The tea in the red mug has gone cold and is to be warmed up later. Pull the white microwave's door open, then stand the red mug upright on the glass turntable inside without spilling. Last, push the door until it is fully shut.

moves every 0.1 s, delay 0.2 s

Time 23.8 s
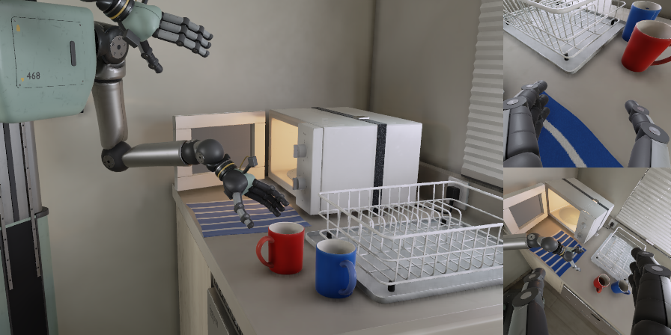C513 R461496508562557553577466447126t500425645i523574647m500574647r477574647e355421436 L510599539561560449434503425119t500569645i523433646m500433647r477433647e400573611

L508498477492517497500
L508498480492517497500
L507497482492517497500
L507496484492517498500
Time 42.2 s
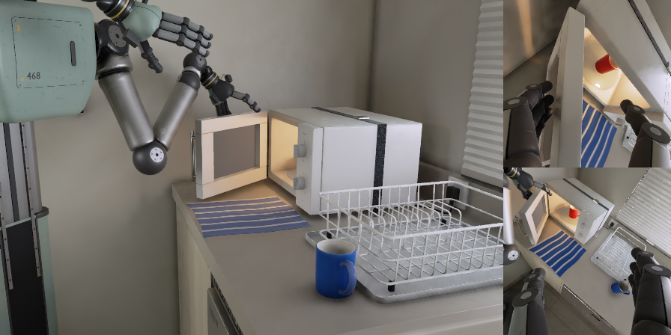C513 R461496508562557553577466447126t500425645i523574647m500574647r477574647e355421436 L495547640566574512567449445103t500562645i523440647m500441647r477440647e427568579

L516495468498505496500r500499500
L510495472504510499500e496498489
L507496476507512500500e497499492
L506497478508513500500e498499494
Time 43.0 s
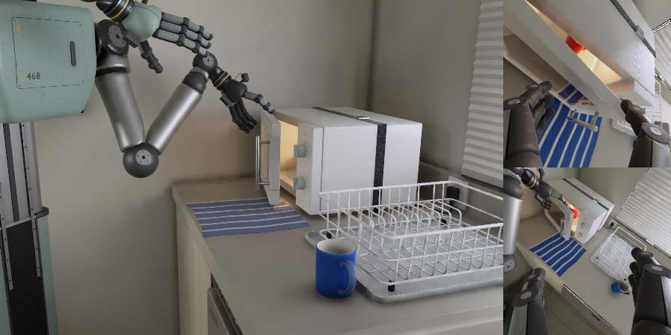C513 R461496508562557553577466447126t500425645i523574647m500574647r477574647e355421436 L507545615570571500547454425104t500562645i523440647m500441647r477440647e423568571

L514498480508512498500e501499496
L514501483508512499500
L513504488507509499500
L512507492506507500500
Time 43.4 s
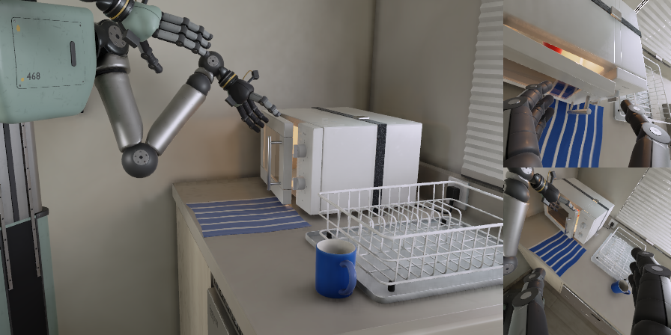C513 R461496508562557553577466447126t500425645i523574647m500574647r477574647e355421436 L513545606571571496531463412104t500562645i523440647m500441647r477440647e423567570

L512509496506506501500
L513512497506506501500
L513515498506505501500
L512514498506505501500i500501500
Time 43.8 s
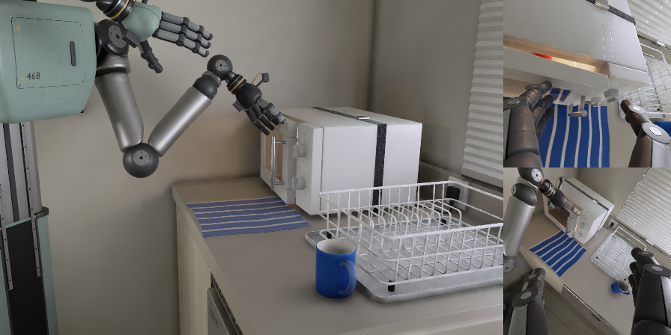C513 R461496508562557553577466447126t500425645i523574647m500574647r477574647e355421436 L519549603570572496523472407104t500562645i523439647m500441647r477440647e423568572

L514509501
L518505505i500505501
L521503507i500506502
L522503508i500507503
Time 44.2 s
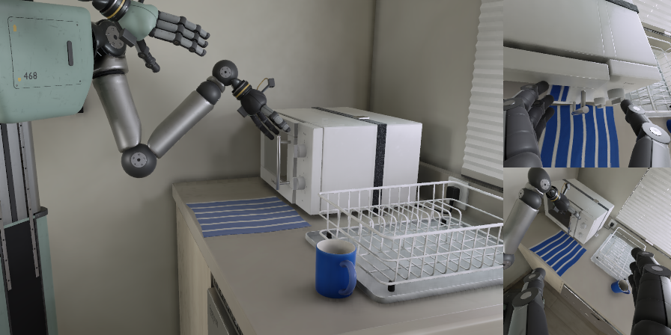C513 R459495507562557554577465447126t500425645i523574647m500574647r477574647e355422436 L521552602568573499522478405104t500562645i523436645m500441647r477440647e422570579

L519503506i500507503
L517503506i500508504
Li500509504
Li500510505
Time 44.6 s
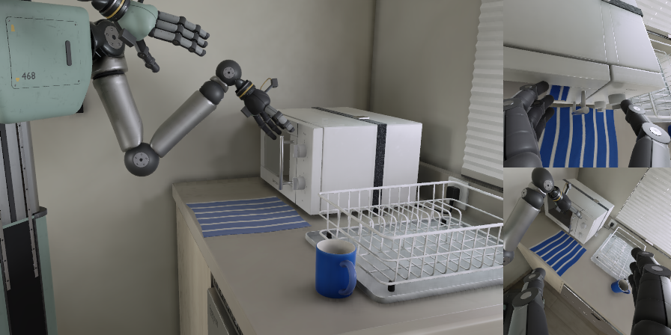C513 R459495508562557554577465447126t500425645i523574647m500574647r477574647e356421437 L523552603568573501525478406104t500562645i523436644m500441647r477440647e423570584

L516503506t500502500i500508505m500497500r500498500
L511503504t500505500i500504505m500494500r500494500
L504503501t500508500i500500505m500491500r500491500
L491503497t500510500i500498504m500490500r500490500
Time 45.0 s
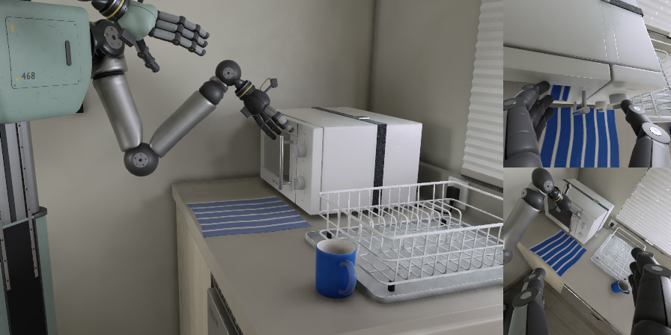C513 R460495508562557553577465447126t500425645i523574647m500574647r477574647e356421437 L523552603569573501524479405108t500564645i523437647m500438647r477438647e422570584

L477503494i500494502m500491500r500492500
L466498491499503501500t500506500i500491498r500495500e479500475
L460495491501501501500i500493497m500498500e476503491
L467496493501500501500e480504498
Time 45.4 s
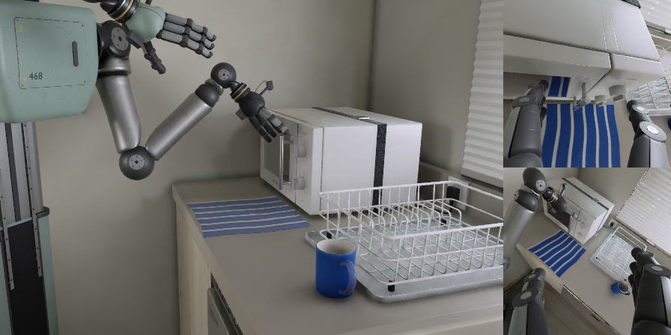C513 R463496509562558553578466447126t500425645i523574647m500574647r477574647e356421436 L516554601568573498521478405126t500574645i523431650m500426647r477426647e415571575

L479499496501499501500e487503502
L491500499e495501503
L500501501e501500501
Le503499501
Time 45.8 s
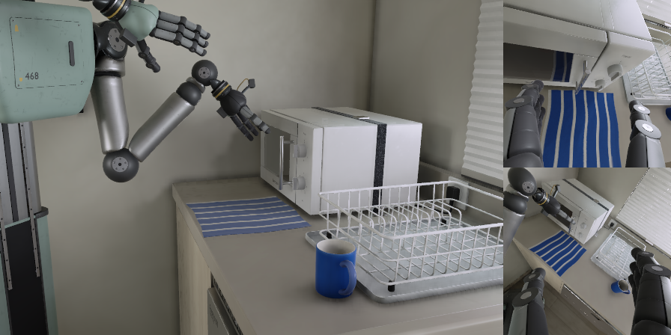C513 R460496508562557553577465447126t500425645i523574647m500574647r477574647e355422436 L505552599567574500522480405126t500576645i523427647m500426647r477426647e408572575

hold
hold
hold
L497499501
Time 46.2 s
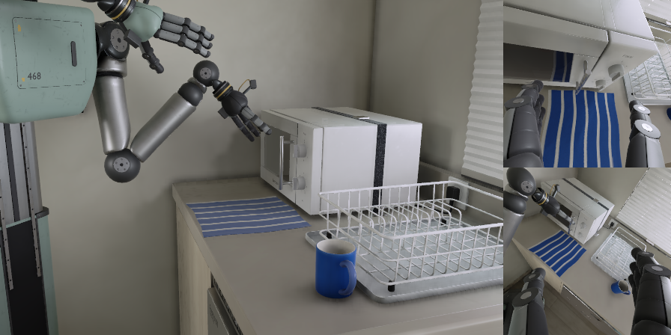C513 R462496508562557553577466447126t500425645i523574647m500574647r477574647e355421436 L506553599567574500522480404126t500576645i523426647m500426647r477426647e409572575

L497499501
hold
hold
hold
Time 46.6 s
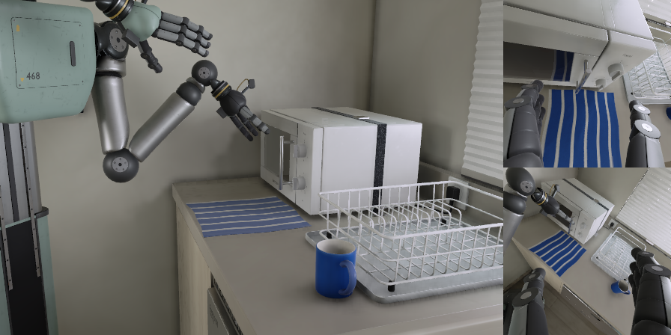C513 R461496508562557553577466447126t500425645i523574647m500574647r477574647e355422436 L505553599567574500522480405126t500576645i523426647m500426647r477426647e408572574

hold
hold
hold
hold
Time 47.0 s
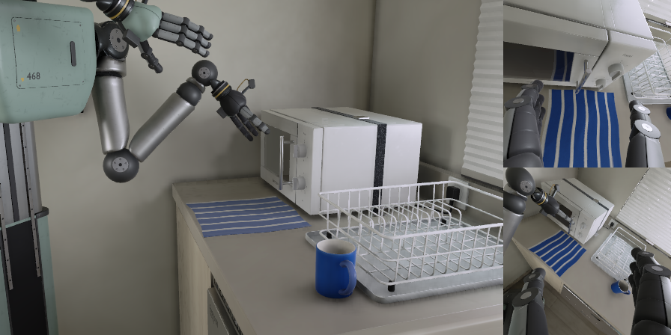C513 R461496508562557553577466447126t500425645i523574647m500574647r477574647e355421436 L505553599567574500522480405126t500576645i523426647m500426647r477426647e408572574

hold
hold
hold
hold
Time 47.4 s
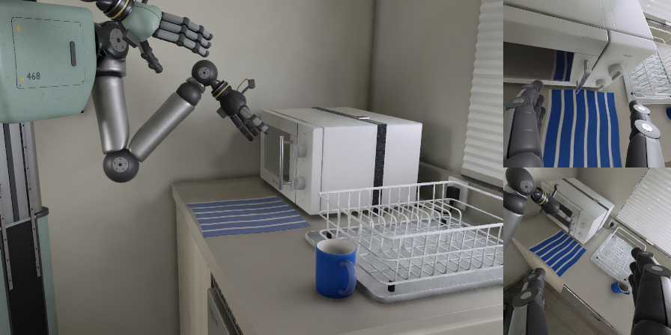C513 R461496508562557553577466447126t500425645i523574647m500574647r477574647e355421436 L505553599567574500522480405126t500576645i523426647m500426647r477426647e408572574

done
